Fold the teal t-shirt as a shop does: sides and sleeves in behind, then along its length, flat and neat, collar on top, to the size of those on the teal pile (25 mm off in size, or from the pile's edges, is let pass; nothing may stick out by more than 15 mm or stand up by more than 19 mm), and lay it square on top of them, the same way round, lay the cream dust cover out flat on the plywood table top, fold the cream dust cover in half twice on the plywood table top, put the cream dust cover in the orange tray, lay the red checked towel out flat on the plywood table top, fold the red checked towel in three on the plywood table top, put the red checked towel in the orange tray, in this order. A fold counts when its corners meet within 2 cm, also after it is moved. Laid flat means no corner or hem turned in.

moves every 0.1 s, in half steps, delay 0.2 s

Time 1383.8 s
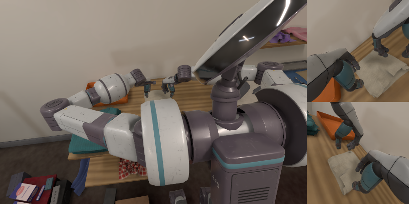C544 R513693468500600499445500583038t522528653i530587654m506587654e644634430 L474693470501600500495500400038t521471653i530413654m506413655e386626367

L502500495
R501500502
R500502500500500500500
hold
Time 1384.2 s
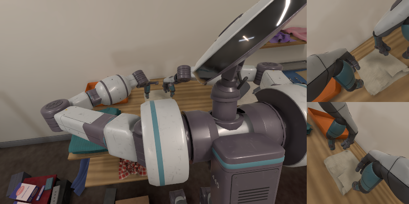C544 R514693469500600500449500586038t522528653i530587654m506587654e644635430 L474693469501600500501500400038t521471653i530413654m506413655e386627366

Lt500498500i500501500m500502500
R497500499 L498500505500502500500t500494500i500505500m500506500
R494500497503500501500 L497500511500504500500t500491500i500508500m500509500
R485500494505500504500 L495502519500506500500t500490500i500510500m500505500
R482502492507500505500 L494502526500510500500t500497500i500505500m500506500
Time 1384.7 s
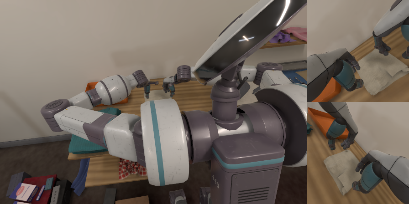C544 R513693469500600500449500586038t522528653i530587654m506587654e643635430 L474693469501600500500500400031t522468653i530416655m506416655e386627367

R480504493507500505500e489508501 L494502533500512500500t500497500i500504500m500504500
R477508492509500504500 L495502535501514502500t500498499i500502499m500502499
R475508491510500506500 L495506535500514500500t501486496i500510497m500504498e507492517
R476510490510500506500 L495508535500514500500t500499500i500501500m500501500
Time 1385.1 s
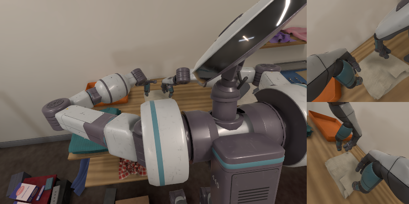C544 R510694468497600505449494586038t522528653i530587654m506587654e641637430 L473693475500600500493500400018t522461653i530424655m506423655e388627369

R479510491510500506500 L495506535500514500500t500496499i500502500m500502500
R479512491508500507500 L497508531500514500500t501489497i500507498m500505499
R478514489507500505500 L497510531500512500500t500502501i500499500m499500500
R478516489507500505500 L499512531500510500500t499507503i500495502m500498501
